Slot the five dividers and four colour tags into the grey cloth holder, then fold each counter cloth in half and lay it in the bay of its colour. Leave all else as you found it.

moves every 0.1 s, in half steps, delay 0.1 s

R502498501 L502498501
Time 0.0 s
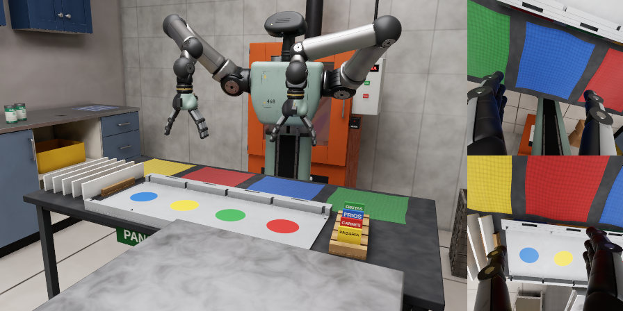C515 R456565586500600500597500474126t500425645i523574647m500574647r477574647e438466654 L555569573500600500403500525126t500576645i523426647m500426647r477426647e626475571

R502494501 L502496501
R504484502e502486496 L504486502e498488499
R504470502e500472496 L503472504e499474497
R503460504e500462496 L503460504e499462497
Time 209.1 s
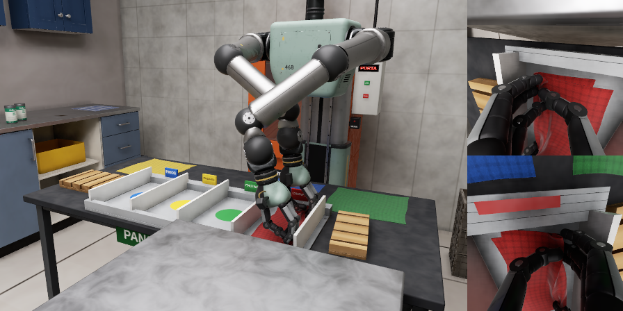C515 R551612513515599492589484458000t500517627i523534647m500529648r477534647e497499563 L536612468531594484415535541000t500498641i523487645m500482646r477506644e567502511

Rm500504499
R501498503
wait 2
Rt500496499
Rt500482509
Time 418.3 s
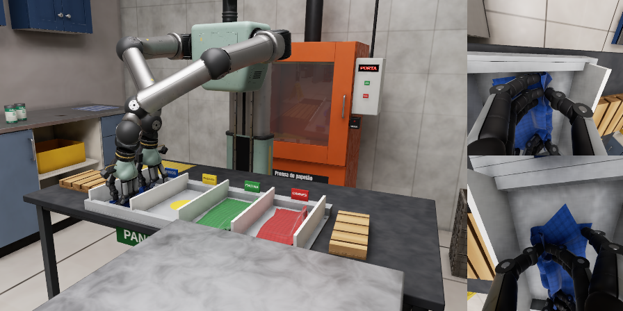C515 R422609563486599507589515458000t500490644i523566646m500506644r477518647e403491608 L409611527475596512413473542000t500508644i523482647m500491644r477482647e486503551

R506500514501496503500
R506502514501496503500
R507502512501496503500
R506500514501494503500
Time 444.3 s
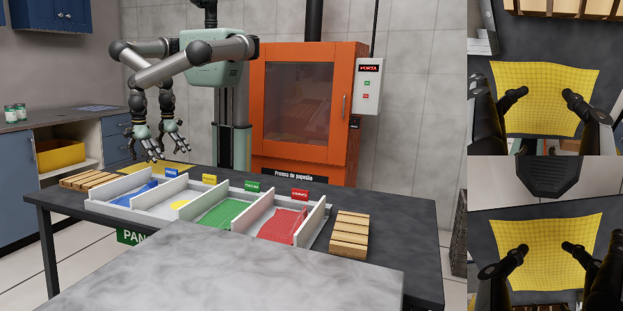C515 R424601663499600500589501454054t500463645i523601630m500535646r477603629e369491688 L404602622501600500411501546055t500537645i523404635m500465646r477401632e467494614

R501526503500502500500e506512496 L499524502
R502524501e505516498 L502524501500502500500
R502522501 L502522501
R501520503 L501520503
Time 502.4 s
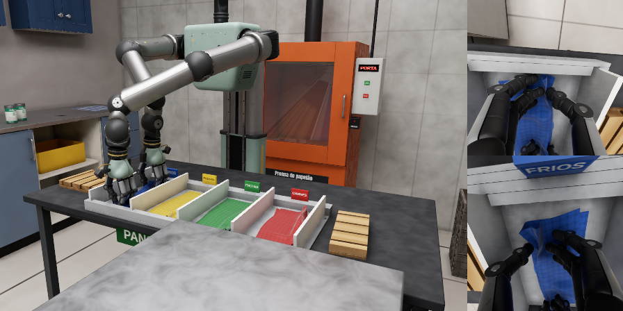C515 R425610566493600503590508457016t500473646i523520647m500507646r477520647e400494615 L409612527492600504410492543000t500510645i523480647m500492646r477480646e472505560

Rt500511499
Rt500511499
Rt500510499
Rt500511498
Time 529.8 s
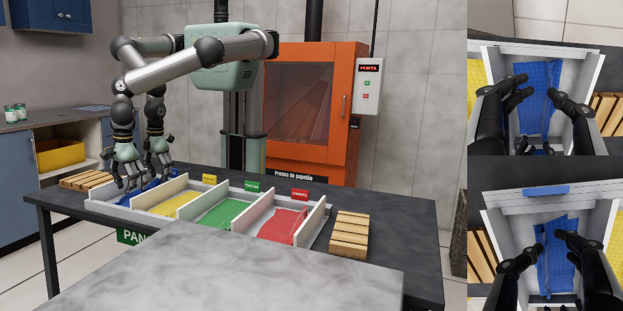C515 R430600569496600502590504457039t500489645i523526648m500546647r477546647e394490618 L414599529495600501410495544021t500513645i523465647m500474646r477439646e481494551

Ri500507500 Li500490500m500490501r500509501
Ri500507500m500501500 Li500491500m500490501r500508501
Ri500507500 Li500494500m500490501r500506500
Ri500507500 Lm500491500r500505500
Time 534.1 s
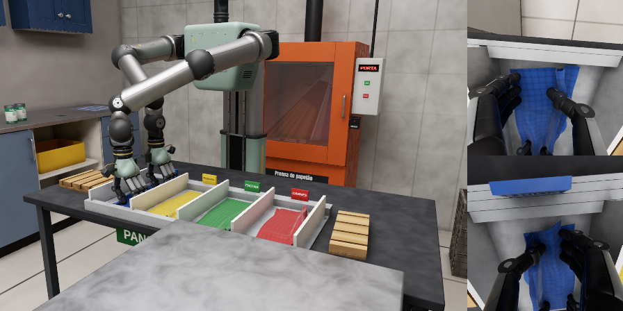C515 R432611568503600499590497457022t500492644i523529647m500532648r477531647e394498618 L416613528503600497410504544041t500511645i523453647m500453646r477452647e473504559

Ri500493499m500494500r500493500
Ri500493499m500494500r500493499
Ri500494499m500494500r500493499
Rm500494500
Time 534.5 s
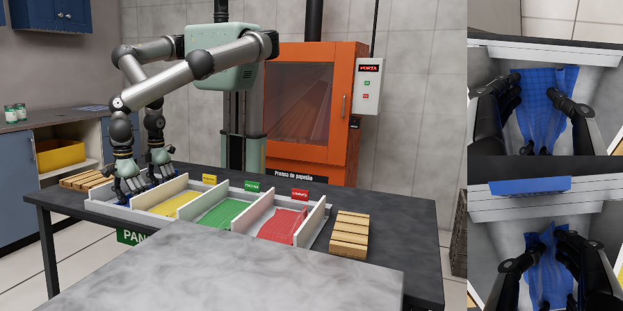C515 R432611568503600499590497457016t500492644i523522647m500526648r477524647e394498618 L416613528503600497410504544041t500511645i523453647m500453646r477452647e473504559

Rm500494500
Rm500494500r500498500 Li500501500m500501500
Rm500494499 Lt500497500i500510500m500509500r500510500
Rm500493499 Li500509500m500506501
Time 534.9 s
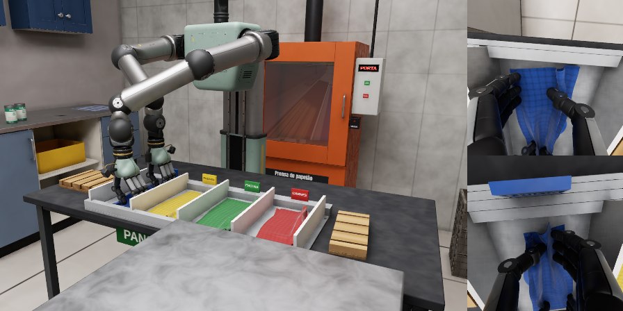C515 R432611568503600499590497457009t500492644i523518646m500519648r477519647e394498619 L416613528503600497410504544041t500511645i523453647m500453646r477452647e473504559

Rm500493499 Li500508500m500505502r500509500
Rm500493499 Li500507500m500504502r500508500
Rm500493499 Li500507500m500506501r500507500
Rm500493498 Li500507500m500507501r500507500
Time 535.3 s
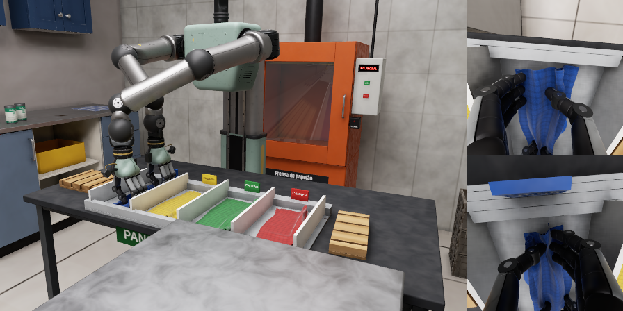C515 R432611568503600499590497457004t500492644i523518646m500514647r477518647e394498618 L416613528503600497410504544032t500509645i523462647m500459648r477462647e472504559

Rm500493498 L501502503i500506500m500507500r500507500
Li500506500m500507500r500507500
Li500506500m500507500r500507500
Li500506500m500506501r500507500
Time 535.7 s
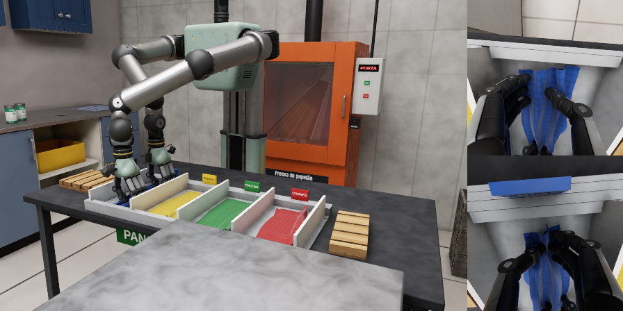C515 R432611568503600499590497457001t500492644i523518646m500511647r477518647e394498618 L416613528503600497410504544026t500508645i523469647m500465648r477469647e472504560

Li500506500m500506501r500507500
Li500506500m500506500r500507499
Li500506500m500507500r500507499
Li500506500m500506500
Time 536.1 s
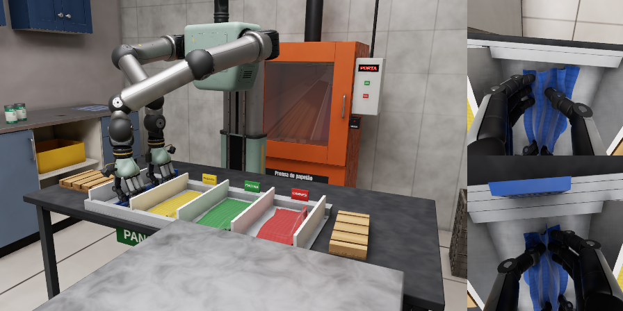C515 R432611568503600499590497457001t500492644i523518646m500511647r477518647e394498618 L416613528503600497410504544020t500508645i523476647m500470648r477477647e472504560

Lm500506500
Lm500506500
Lm500506500
Lm500506500
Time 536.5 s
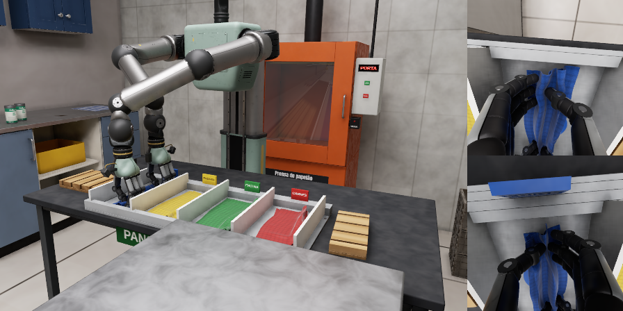C515 R432611568503600499590497457001t500492644i523518646m500511647r477518647e394498618 L416613528503600497410504544015t500509645i523481647m500476648r477481647e472504560

Lm500506500
Lm500506500
Lm500506499
Lm500507499
Lm500507499
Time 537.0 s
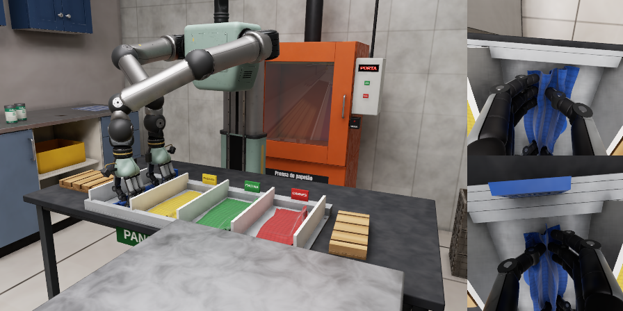C515 R432611568503600499590497457001t500492644i523518646m500511647r477518647e394498618 L416613528503600497410504544010t500509645i523482647m500482648r477481647e472504560

hold
Lm500507499
hold
Lm500507498
Lm500507498
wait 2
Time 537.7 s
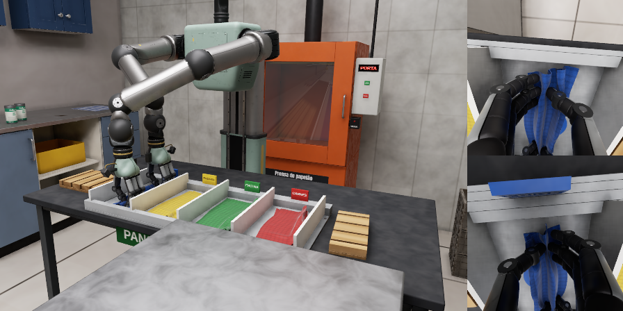C515 R432611568503600499590497457001t500492644i523518646m500511647r477518647e394498618 L416613528503600497410504544005t500510645i523482647m500487647r477481647e472504560

hold
R499498502 L500498504
R499494502 L500494504
R499492502 L501490503t500498499m500506499
R500488504 L503488504
R498486504 L502486505
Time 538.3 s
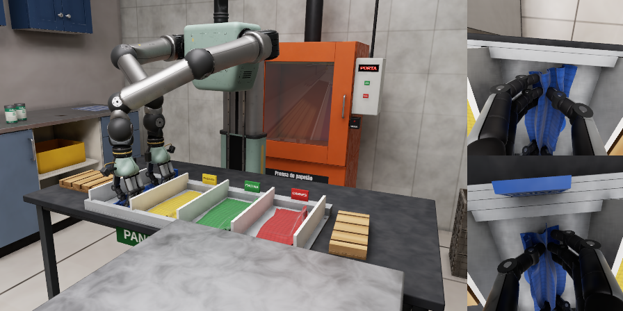C515 R432610568503600499590497457001t500491645i523518646m500510647r477518647e394498619 L416612528503600497410504544002t500510645i523482647m500490647r477481647e473503559

R496484505 L499484506
R496484505 L497482505
R496486505 L497484505
R496486505 L497484505
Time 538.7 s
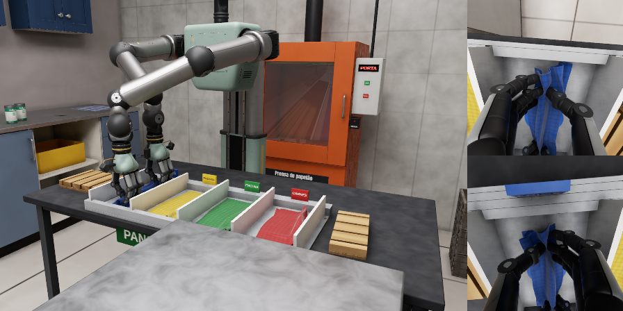C515 R431607568503600499590497457001t500491645i523518646m500510647r477518647e392496619 L415609528503600497410504544002t500510645i523482647m500490647r477481647e473501558

R496484505 L500484504
L500488504
R501496503
hold
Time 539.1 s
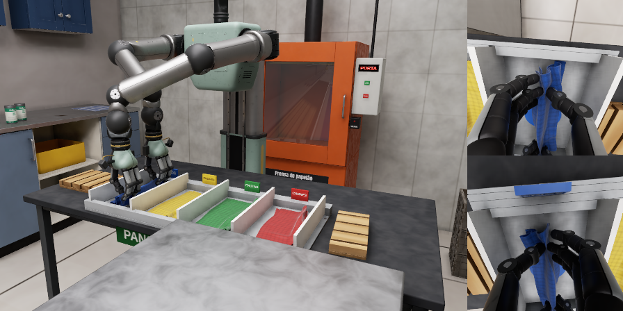C515 R430605569503600499590497457001t500491645i523518646m500510647r477518647e391494620 L414606529503600497410504544002t500510645i523482647m500490647r477481647e473499558

hold
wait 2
R497484505e498484499 L499484506
R492470507499500502500 L494470508501500503500
R488464506501500503500 L492464507502500505500
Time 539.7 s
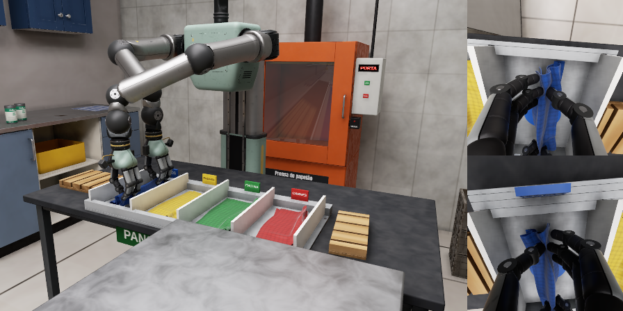C515 R430604569503600499590497457001t500491645i523518646m500510647r477518647e391493620 L414605529503600498410504544002t500510645i523482647m500490647r477481647e473499558

R489464508 L492464507
R487460509501500503500 L489462510501500503500
R481458511501500503500 L483456512501500503500
R479456512 L482456514501500503500
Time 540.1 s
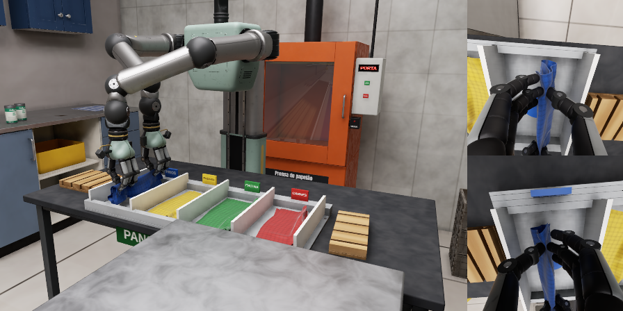C515 R427596570501600499590499457001t500491645i523518646m500510647r477518647e388487621 L411598530500600498410500544002t500510645i523482647m500490647r477481647e474493555

R483458512502500501500 L484458515
R490474506 L493474510502500501500
R496490503
hold
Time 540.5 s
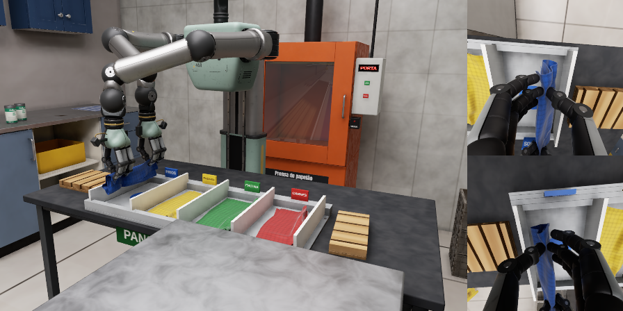C515 R424588572500600500590500457001t500491645i523518646m500510647r477518647e385482624 L407590532498600499410499544002t500510645i523482647m500490647r477481647e474489556

hold
hold
hold
hold
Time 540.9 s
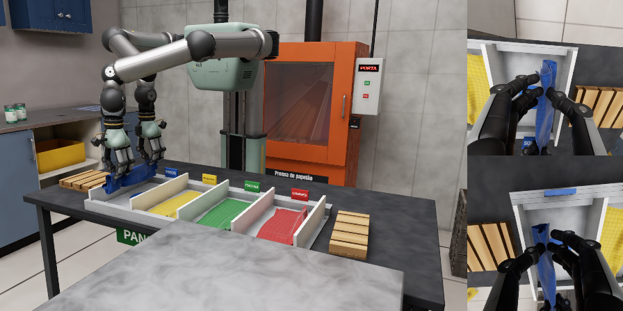C515 R423588572500600501590500457001t500491645i523518646m500510647r477518647e385481624 L407590532498600500410498544002t500510645i523482647m500490647r477481647e474489556

hold
hold
R495510506 L496510505
R489522510 L489520510498500499500
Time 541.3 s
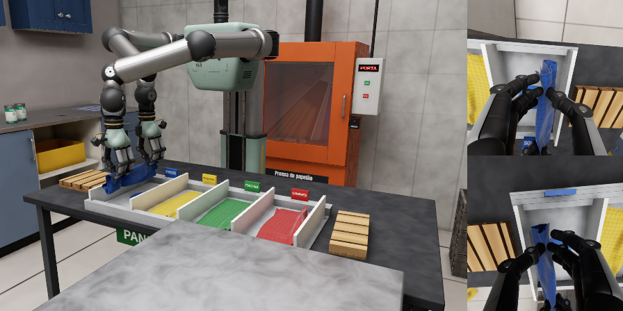C515 R423588572500600501590500457001t500491645i523518646m500510647r477518647e385481624 L407590532498600500410498544002t500510645i523482647m500490647r477481647e474489556

R484528510 L485524513497500496500
R487526509 L486524511
R497522505498500499500 L497524505499500497500
R508520497497500496500 L510520498497500496500
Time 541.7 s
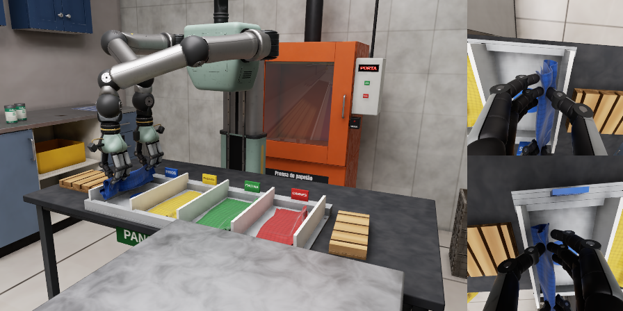C515 R421593574500600501590500457001t500491645i523518646m500510647r477518647e383485625 L404595534500600499410500544002t500510645i523482647m500490647r477481647e468494562

R513520495497500496500 L517518497
R515518496497500496500 L518516495497500496500
R516514494497500496500 L519516493
R516514494497500496500e511508490 L518514495497500496500
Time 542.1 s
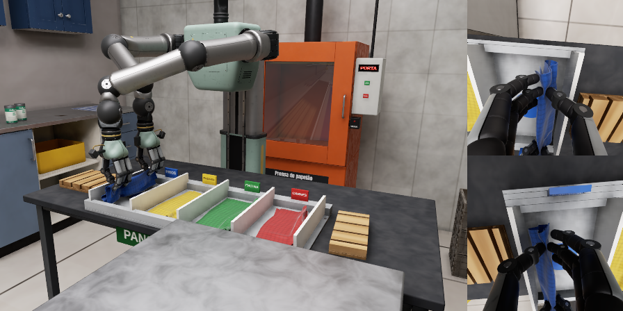C515 R423598573503600499590497457001t500491645i523518646m500510647r477518647e383489625 L406600532503600497410504544002t500510645i523482647m500490647r477481647e467497564

R519512493497500496500e511510492 L522512495
R520510492497500496500e511512492 L522510495
R519512493497500496500e511514492 L521510493499498497500
R519510493e509516495 L520510494
